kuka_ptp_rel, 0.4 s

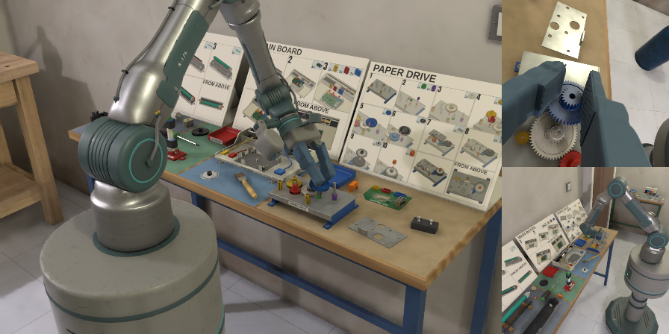R joints 17 42 112 -53 64 -37, 383 -296 90, -51 -60 -62, -83 54 15, 22. Torso joints 219. Base. Camera -778 -559 741, 83 31 -46, 33 -94 -6

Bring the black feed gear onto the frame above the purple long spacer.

PTP_REL {A1 -0.44, A2 -1.79, A3 -1.63, A4 3.70, A5 3.30, A6 -2.05}
GRIP(26.9)
